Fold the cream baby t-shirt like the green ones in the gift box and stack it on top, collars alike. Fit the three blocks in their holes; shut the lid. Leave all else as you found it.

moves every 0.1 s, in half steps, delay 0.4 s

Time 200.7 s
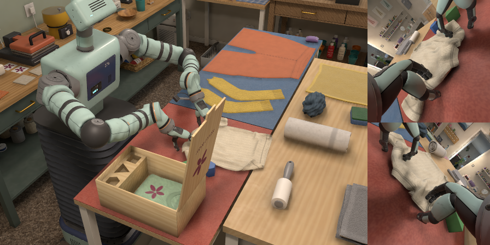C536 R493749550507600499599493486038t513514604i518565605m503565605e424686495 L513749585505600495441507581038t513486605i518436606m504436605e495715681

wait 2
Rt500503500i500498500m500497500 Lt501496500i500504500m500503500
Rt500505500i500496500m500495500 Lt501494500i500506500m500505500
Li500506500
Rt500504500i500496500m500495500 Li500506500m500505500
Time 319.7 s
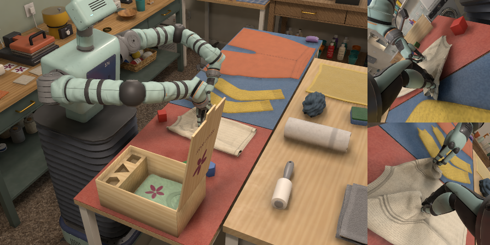C536 R510745587483596478559527576000t512532605i517541605m503540606e450674535 L519742624498599490522510597000t512465606i518457606m503459606e485695709

Rt503518492i499490495m501494496
Rt502505497i500502500m501505499
Rt501490499i501515500m501514500
Rt501484500i502519500m501518500
Rt501482500i502519499m501515499
Rt500489501i501511500m500512500
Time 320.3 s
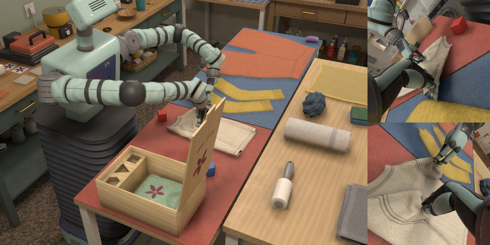C536 R510745587483596478559527576000t511532605i516542605m502540606e450674535 L519742624498599490522510597000t512465606i518457606m503459606e485695709

Rt500496500i500504500m500506500
hold
Rt500501500i500499500
hold
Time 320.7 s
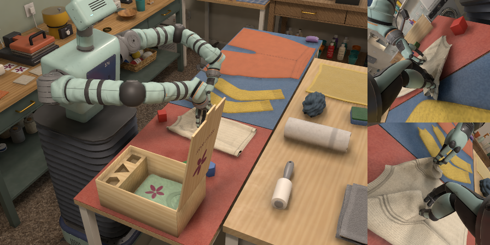C536 R510745587483596478559527576028t513518604i518560605m503557605e450674535 L519742624498599490522510597000t512465606i518457606m503459606e485695709

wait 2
R497486499
R498476501
R496470502
R496466502
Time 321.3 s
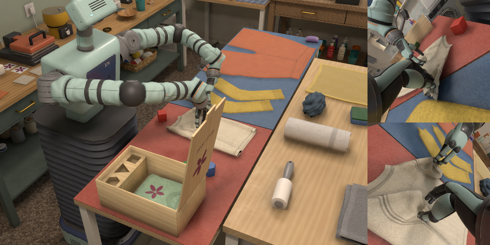C536 R510745587483596478559527576032t513517605i518562605m503561605e450674535 L519742624498599490522510597000t512465606i518457606m503459606e485695709

R498468501
R498474501
R498482501
hold
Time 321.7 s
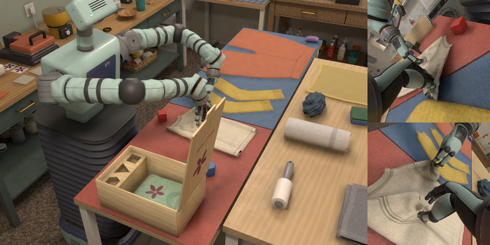C536 R510740588483596478559527576032t513517605i518562605m503561605e449671535 L519742624498599490522510597000t512465606i518457606m503459606e485695709

hold
hold
R494492488501502497500 L496490497502502499500
R491488478503506496500 L495482496502504499500
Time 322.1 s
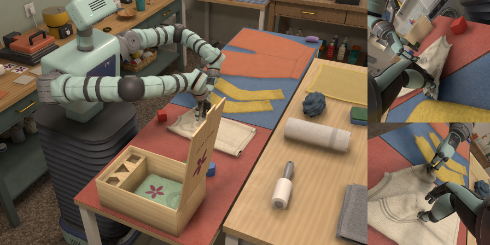C536 R511736588483596478559527576032t513517605i518562605m503561605e449669535 L519742624498599490522510597000t512465606i518457606m503459606e485695709

R489486470504508495500 L492478493502506499500
R490484464503510494500 L491478491502506499500
R491480462503512492500 L490476489504508500500
R492480459503512492500e482478466 L489474488504508500500
R492480455503512494500e480478465 L490474485504508498500
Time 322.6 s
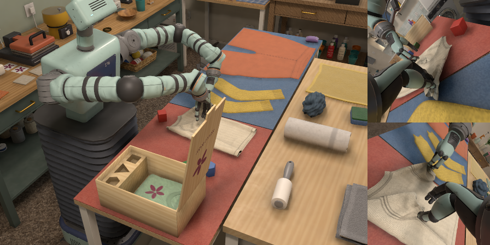C536 R510735585484597480562525574032t513517605i518562605m503562605e447667530 L519740623498600491524509597000t511464606i518457606m503459606e486694708

R493480452504512491500 L488476481504508498500
R495480448504514491500 L484476479505506497500
R497480447504516491500 L483474477506506499500
R499482446503516489500 L482476473506506499500
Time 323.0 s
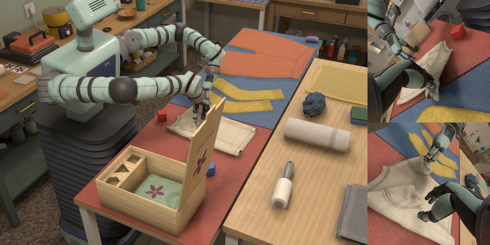C536 R509732576488598483570520569032t513517605i518562605m503562605e443662521 L517736621498600494530507595000t511464606i518457606m503459606e489692706

R501484445503516489500 L481480472507508496500
R501486445504516491500 L480482470509508495500
R504488446503514492500 L478484466509508495500
R508490446500514491500 L474486464509508495500
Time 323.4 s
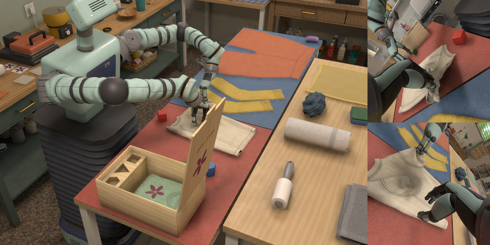C536 R509728565494599488578512561032t513517605i518562605m503562605e437658513 L515731617499600498535502594000t511464605i518457606m503459606e492691702

R510490450500514491500 L475488466511506494500
R511490452499514494500 L475494466511506494500
R513492452499512494500e491500491 L476498463509506495500
R515494456499512494500e495502494 L476500463511504494500
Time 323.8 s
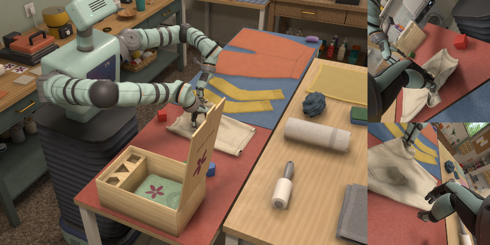C536 R510726554500600490585505552032t513517605i518562605m503562605e431657506 L510728610502600504541495591000t511464605i518457606m503459606e496690695

R513494460499512494500e498502496 L474502464511504494500
R513496464499510494500 L475508466511504494500
R515492468499508494500 L478508466511504494500
R513496473497508495500 L480512470509504495500
